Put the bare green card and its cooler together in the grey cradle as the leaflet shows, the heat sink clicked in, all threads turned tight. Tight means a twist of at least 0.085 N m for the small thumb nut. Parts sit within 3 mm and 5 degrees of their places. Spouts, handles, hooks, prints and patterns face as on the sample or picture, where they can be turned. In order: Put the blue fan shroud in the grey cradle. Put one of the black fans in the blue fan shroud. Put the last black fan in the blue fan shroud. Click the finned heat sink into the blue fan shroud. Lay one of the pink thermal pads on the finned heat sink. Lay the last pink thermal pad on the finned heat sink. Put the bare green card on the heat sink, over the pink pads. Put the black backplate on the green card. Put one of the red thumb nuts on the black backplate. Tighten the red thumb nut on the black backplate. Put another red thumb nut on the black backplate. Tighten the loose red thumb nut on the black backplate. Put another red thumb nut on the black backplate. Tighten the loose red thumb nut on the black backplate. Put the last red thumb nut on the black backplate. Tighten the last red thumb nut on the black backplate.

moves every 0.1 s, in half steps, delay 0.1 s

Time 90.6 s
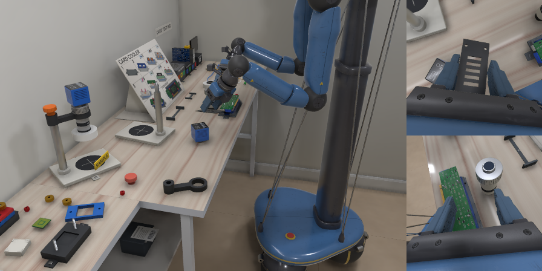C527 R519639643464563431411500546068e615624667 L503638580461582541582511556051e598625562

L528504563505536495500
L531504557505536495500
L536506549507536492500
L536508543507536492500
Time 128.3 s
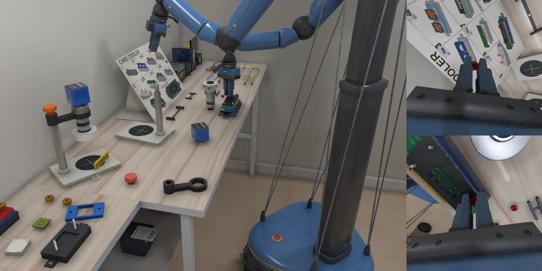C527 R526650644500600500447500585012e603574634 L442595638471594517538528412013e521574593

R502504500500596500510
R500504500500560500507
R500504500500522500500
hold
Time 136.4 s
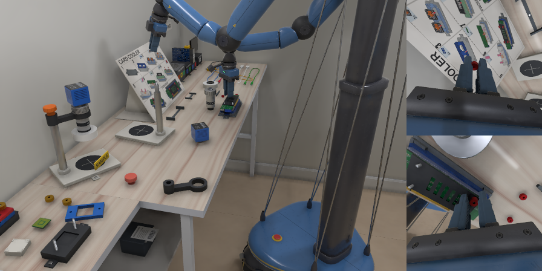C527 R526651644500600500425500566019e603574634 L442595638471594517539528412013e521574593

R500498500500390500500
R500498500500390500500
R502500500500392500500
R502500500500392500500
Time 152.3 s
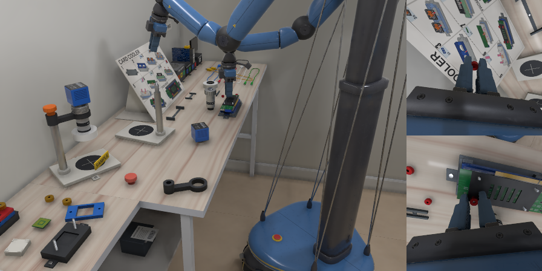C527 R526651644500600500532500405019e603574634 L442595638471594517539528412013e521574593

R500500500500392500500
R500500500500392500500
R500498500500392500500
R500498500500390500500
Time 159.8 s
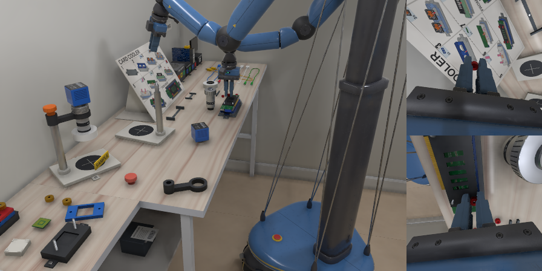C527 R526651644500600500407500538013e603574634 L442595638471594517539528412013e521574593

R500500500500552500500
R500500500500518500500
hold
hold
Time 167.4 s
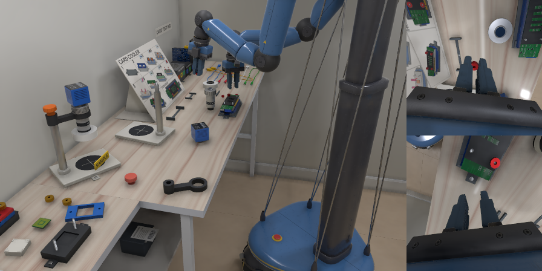C527 R532647660500600500407500462024e608577640 L495622627488599507588514455013e559591573

R507506515500464500500 L586552481500470490500
R508506517500462500500 L587550479497468488500
R508506517500462500500 L585552479497468488500
R505506515500464500500 L582554482498470490500
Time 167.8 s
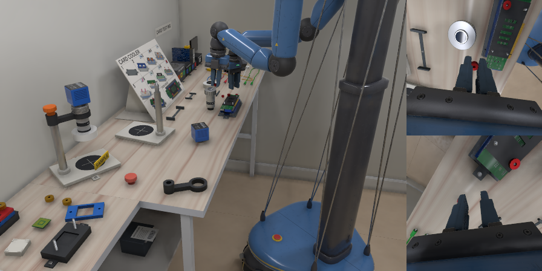C527 R534649664500600500422500437024e609577641 L514634622494600503597506478013e570591563

R505506515500464500500 L570552484496472493500
R506506517502462500500 L557546487496476493500
R508506517502462500500 L539534491499484494500
R508506517500464500500 L523522495499490496500
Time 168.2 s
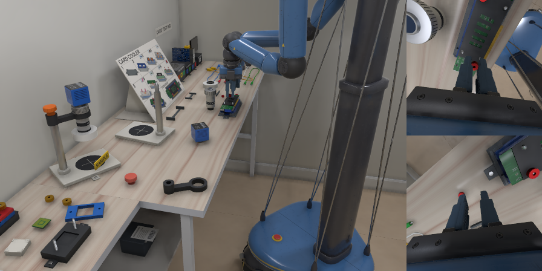C527 R535650667501600500443501418024e609577643 L527644620499600500600501495013e575590555

R506506517500464500500 L512512497500494498500
R506506517500464500500
R507506515500464500500
R507508515500464500500 L500498500
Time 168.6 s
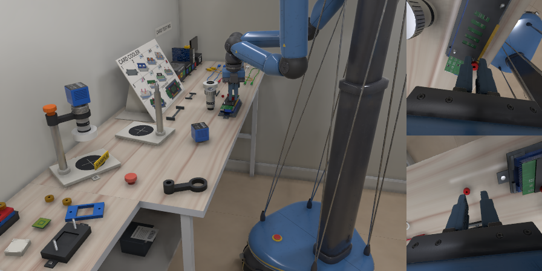C527 R537652671500600500468500405024e610577644 L529646619500600500600500498013e576590555

R507506515500466500500
R505504513500472500500
R504502507500480500500
R501502504500488500500
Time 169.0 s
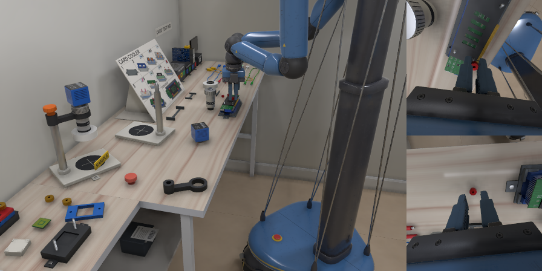C527 R538653674500600500489500401024e610577645 L529646619500600500600500498013e576590555

hold
R500500500500498500500
hold
hold
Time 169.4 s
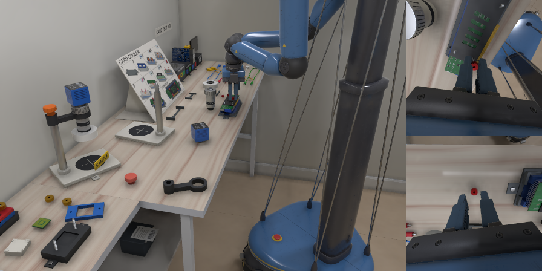C527 R538653674500600500492500400024e610577645 L529646619500600500600500498013e576590555

L500502500
L500504500
L500506500500502500500
L500510498
L500514498
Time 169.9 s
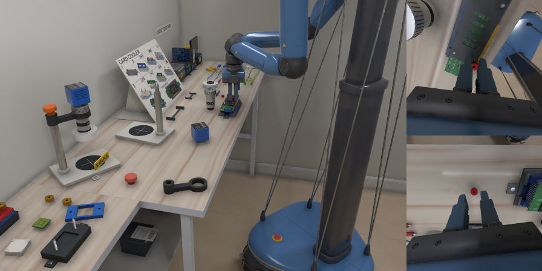C527 R538653674500600500492500400024e610577645 L528647619500600500600500497013e576590555

L500514500
L500512500
L500510500
hold
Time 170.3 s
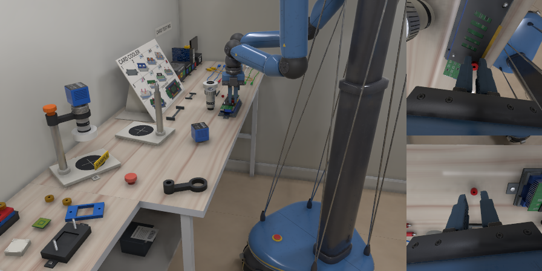C527 R538653674500600500492500400024e610577645 L528650619500600500600500497013e576590555

L500502500
hold
L500502500
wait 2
L500502500500546500500
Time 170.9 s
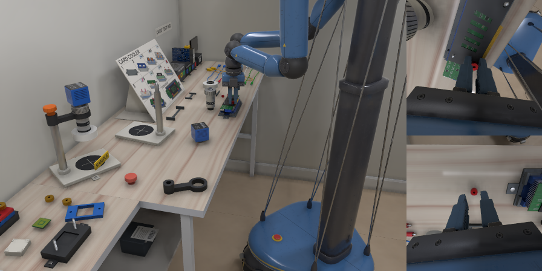C527 R538653674500600500492500400024e610577645 L528650619500600500600500497013e576590555

L500502500500592500500
L500504500500608500500
L500504500500610500500
L500504500500610500500
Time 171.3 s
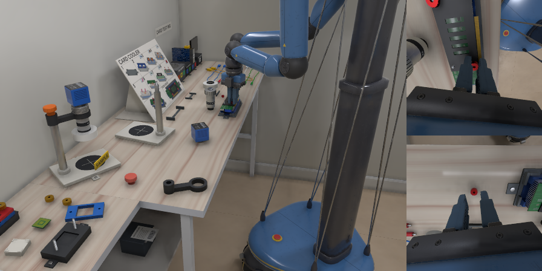C527 R538653674500600500492500400024e610577645 L529650619500600500571500429013e576590554

L500504500500608500500
L498504500500608500500
L498504500500610500500
L498504500500610500500
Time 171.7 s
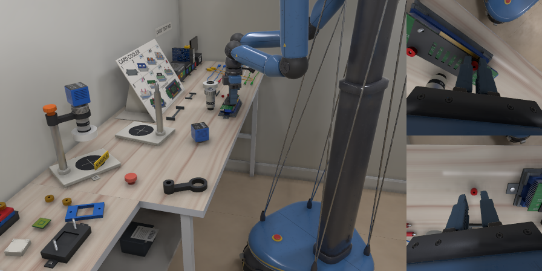C527 R538653674500600500492500400024e610577645 L529650619500600500496500400013e576590554

L500504500500610500500
L500504502500610500500
L500504502500610500500
L500504502500610500500
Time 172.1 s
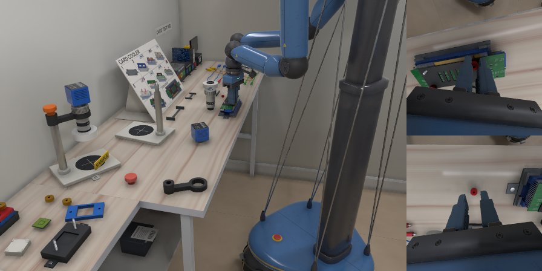C527 R538653674500600500492500400024e610577645 L528650619500600500423500436013e576590554

L500504502500610500500
L500504502500610500500
L500504502500610500500
L500504502500610500500
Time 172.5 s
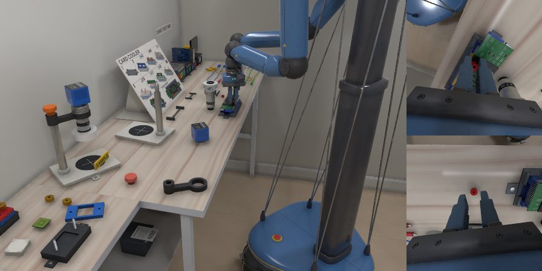C527 R538653674500600500492500400024e610577645 L528650619500600500401500514013e576590554

L500504502500610500500
L500504502500610500500
L500504502500610500500
L500504502500610500500
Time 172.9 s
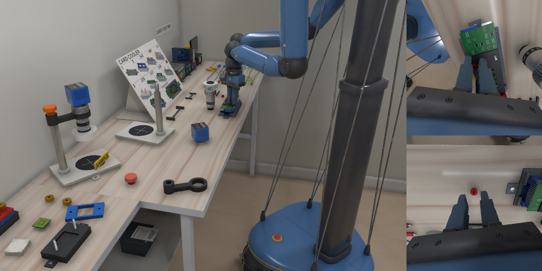C527 R538653674500600500492500400024e610577645 L528651619500600500443500582013e576590555

L500504500500610500500
L502504500500608500500
L502504500500608500500
L502504500500610500500
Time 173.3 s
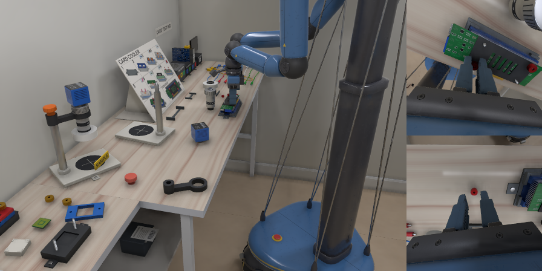C527 R538653674500600500492500400024e610577645 L528651619500600500532500595013e576590555

L502504500500602500510
L500504500500564500506
hold
L500504500500504500500
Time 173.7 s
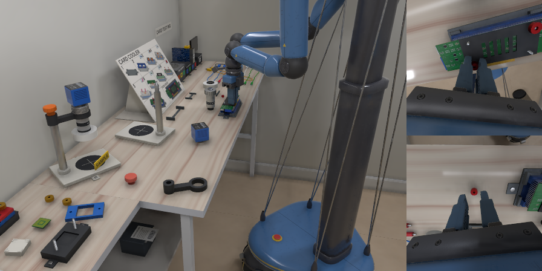C527 R538653674500600500492500400024e610577645 L528651619500600500565500576023e576590555

L500500500500494500500
L500498500500454500500
L502500498500412500500
L502500498500396500500
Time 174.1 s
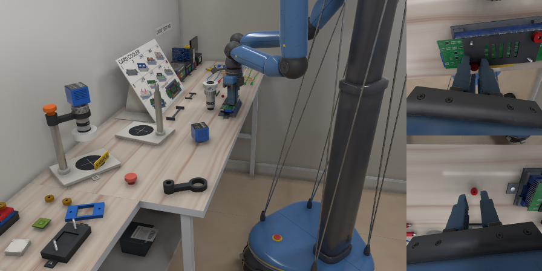C527 R538653674500600500492500400024e610577645 L528651619500600500536500593019e576590554

L500498500500392500500
L500498502500390500500
L500500500500390500500
L500500500500392500500
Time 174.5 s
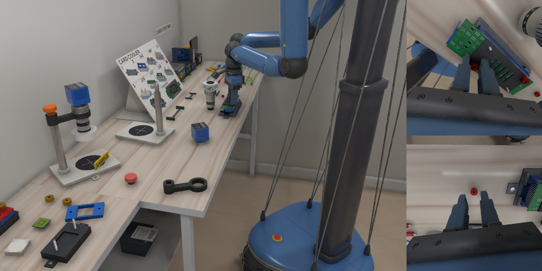C527 R538653674500600500492500400024e610577645 L528651619500600500446500584019e576590554

L500500500500392500500
L500500500500392500500
L500500500500390500500
L500498500500390500500
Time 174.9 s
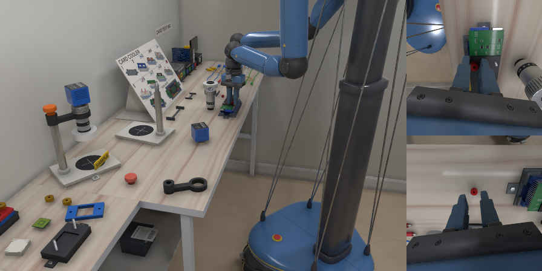C527 R538653674500600500492500400024e610577645 L528651619500600500404500527019e576590554

L500498500500392500500
L500500500500392500500
L500500500500392500500
L500500500500392500500
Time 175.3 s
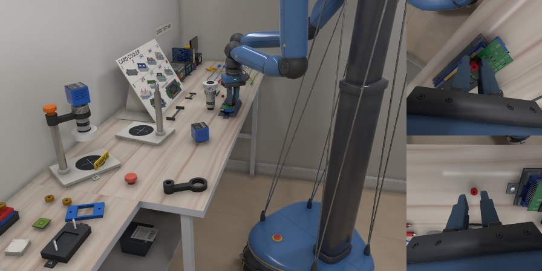C527 R538653674500600500492500400024e610577645 L528651619500600500415500447019e576590555

L500500500500392500500
L500500500500390500500
L502498500500390500500
L502498500500392500500
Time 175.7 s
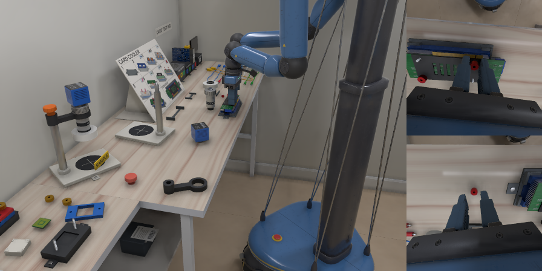C527 R538653674500600500492500400024e610577645 L528651619500600500483500401019e575590555

L500500500500392500500
L500500500500392500500
L500500500500392500500
L500500500500390500500
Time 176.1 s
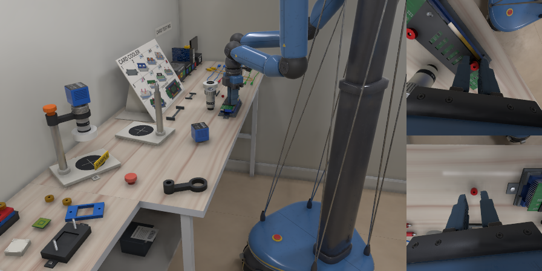C527 R538653674500600500492500400024e610577645 L528651619500600500561500421019e575590555

L500500500500390500500
L500500500500390500500
L500500500500392500500
L500498500500392502500
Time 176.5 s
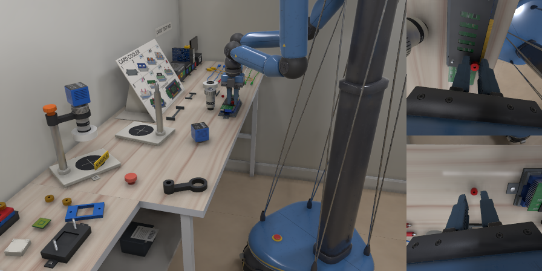C527 R538653674500600500492500400024e610577645 L528651619500600500600500503019e575590555

L502498498500398502500
L502500498500438500500
L500500500
L500498502500498500500
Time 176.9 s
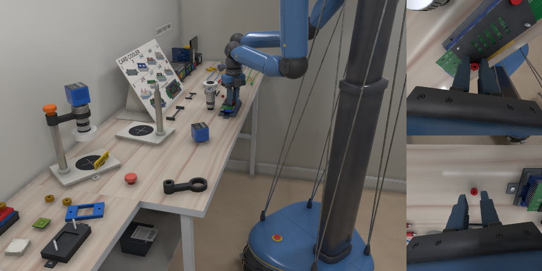C527 R538653674500600500492500400024e610577645 L528651619500600500592500540019e576590555

L500500500500500500481
L500500500
hold
hold
hold
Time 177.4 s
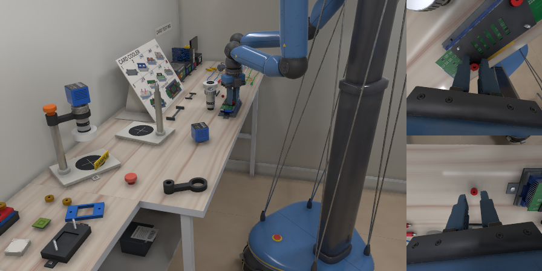C527 R538653674500600500492500400024e610577645 L528651619500600500592500540013e576590555

hold
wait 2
L500500500500546500500
L500500500500592500500
L500500500500606500500
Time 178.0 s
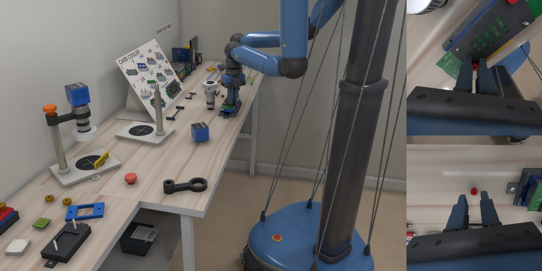C527 R538653674500600500492500400024e610577645 L528651619500600500599500517012e576590555

L500500500500608500500
L500500500500610500500
L500500500500610500500
L500500500500608500500
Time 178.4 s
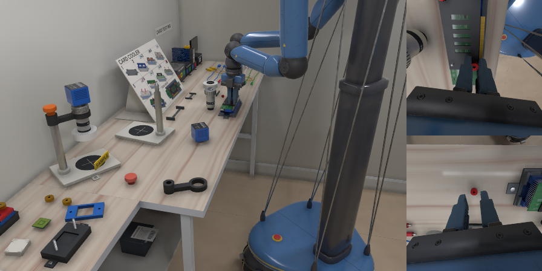C527 R538653674500600500492500400024e610577645 L528651619500600500579500438012e576590555

L500500500500608500500
L500500500500610500500
L500500500500608500500
L500500500500608500500
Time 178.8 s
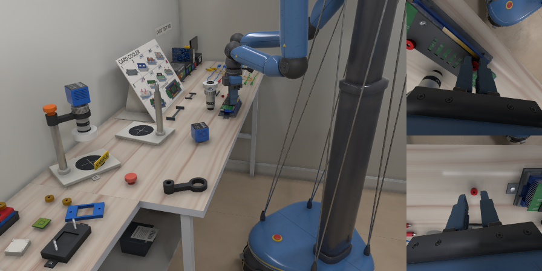C527 R538653674500600500492500400024e610577645 L528651619500600500507500400012e576590555

L500500500500610500500
L500500500500610500500
L500500500500608500500
L500500500500608500500
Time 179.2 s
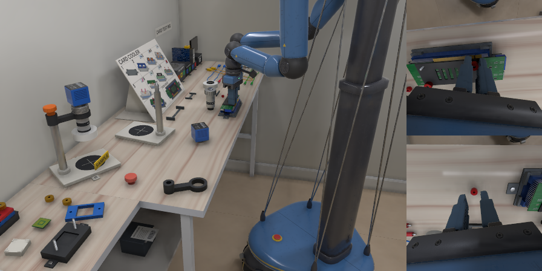C527 R538653674500600500492500400024e610577645 L528651619500600500431500428012e576590554

L500500500500608500500
L500500500500610500500
L500500500500610500500
L500500500500608500500
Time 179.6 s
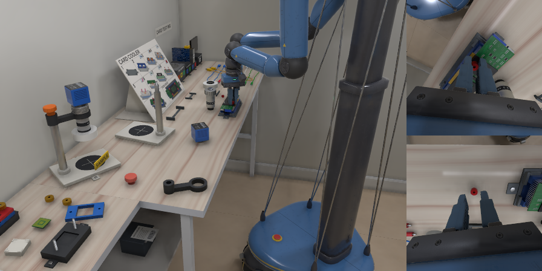C527 R538653674500600500492500400024e610577645 L528651619500600500400500503012e576590555

L500500500500608500500
L500500500500610500500
L500500500500610500500
L500500500500608500500
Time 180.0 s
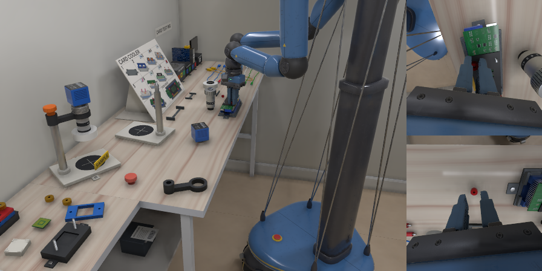C527 R538653674500600500492500400024e610577645 L528651619500600500435500576012e576590555

L500500500500608500500
L500500500500608500500
L500498500500608500500
L500498500500610500500
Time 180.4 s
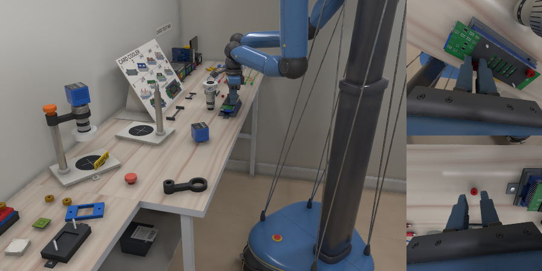C527 R538653674500600500492500400024e610577645 L528651619500600500523500597012e576590555

L500500500500602500510
L500498500500562500506
L500498500500522500500
hold
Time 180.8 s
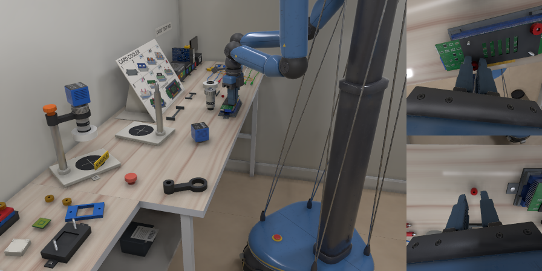C527 R538653674500600500492500400024e610577645 L528651619500600500566500575021e575590555

L500500500500492500500
L500500500500452500500
L500500500500412500500
L500500498500394500500
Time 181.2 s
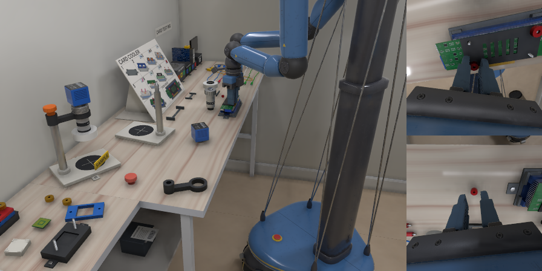C527 R538653674500600500492500400024e610577645 L528651619500600500545500589018e575590555

L502500498500392500500
L502500500500392500500
L500498502500392500500
L500498500500390500500
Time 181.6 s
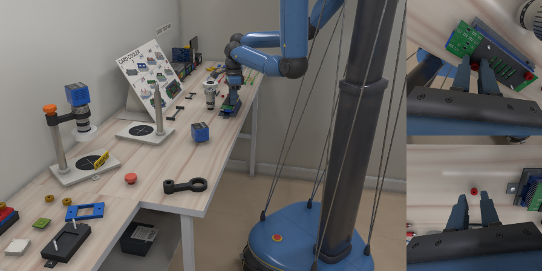C527 R538653674500600500492500400024e610577645 L528651619500600500465500594018e576590555

L500500500498390500500
L500500500498392500500
L500500500500392500500
L500500500500390500500
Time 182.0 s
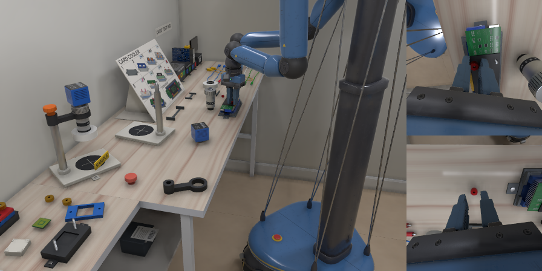C527 R538653674500600500492500400024e610577645 L528651619500600500407500537018e576590555

L500500500500392500500
L500498500500392500500
L502498500500392500500
L500500500500392500500
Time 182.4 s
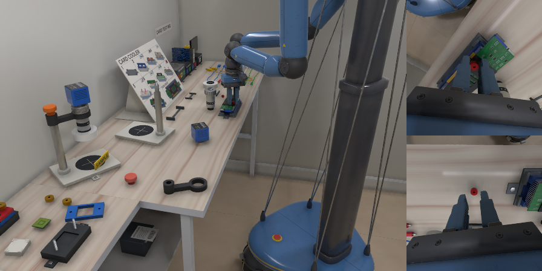C527 R538653674500600500492500400024e610577645 L528651619500600500415500447018e575590555

L500500500500390500500
L500500500500390500500
L500500500500392500500
L500498500500392500500
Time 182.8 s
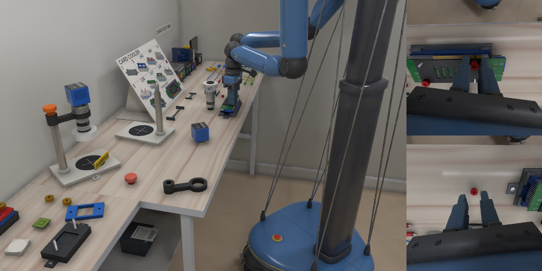C527 R538653674500600500492500400024e610577645 L528651619500600500473500404018e575590555

L500498500500392500500
L500500500500390500500
L500500500500390500500
L502500500500392500500
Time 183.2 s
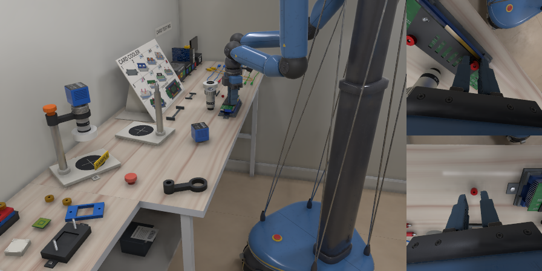C527 R538653674500600500492500400024e610577645 L528651619500600500553500415018e575590555

L502500500500392500500
L500498500500392500500
L500498500500390500500
L500500500500390500500
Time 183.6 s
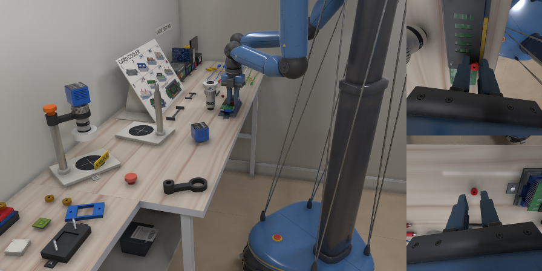C527 R538653674500600500492500400024e610577645 L528651619500600500598500482018e576590555

L500500498500400500500
L500500498498438500500
hold
L500498502500498500500
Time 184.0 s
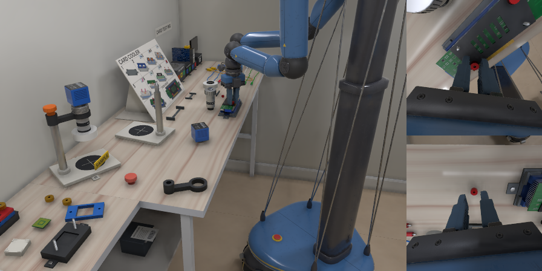C527 R538653674500600500492500400024e610577645 L528651619500600500591500540018e575590555

L500498500500500500482
L500500500
hold
hold
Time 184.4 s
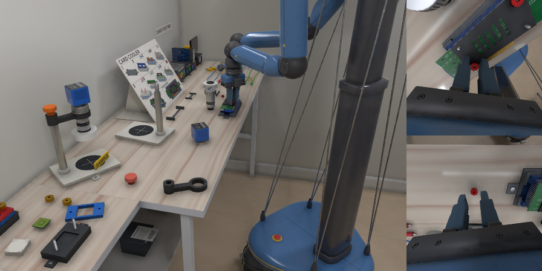C527 R538653674500600500492500400024e610577645 L528651619500600499591500541017e575590555

hold
hold
hold
hold
L500500500500546500500
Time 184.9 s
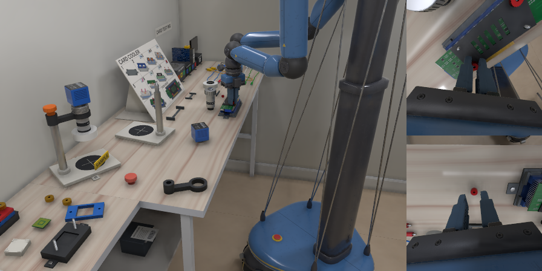C527 R538653674500600500492500400024e610577645 L528651619500600499591500540012e575590555

L500500500502592500500
L500500500502608500500
L500500500500610500500
L500500500500608500500
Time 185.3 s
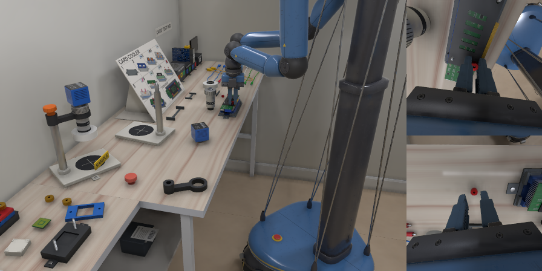C527 R538653674500600500492500400024e610577645 L528651619500600500594500466012e576590555

L500500500500608500500
L500500500500608500500
L500500500500608500500
L500500500500610500500
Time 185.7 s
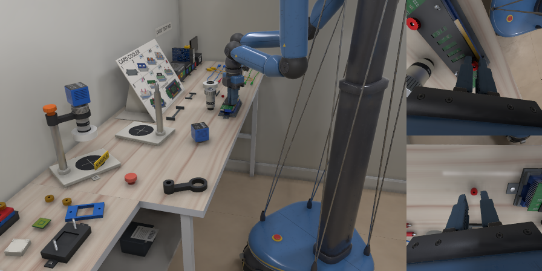C527 R538653674500600500492500400024e610577645 L528651619500600500528500404012e576590555

L500500500500610500500
L500500500500608500500
L500500500500608500500
L500500500500610500500
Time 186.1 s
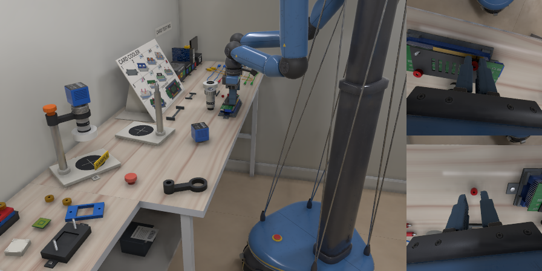C527 R538653674500600500492500400024e610577645 L528651619500600500457500410012e576590554

L500500500500610500500
L500500500500608500500
L500500500500608500500
L500500500500608500500
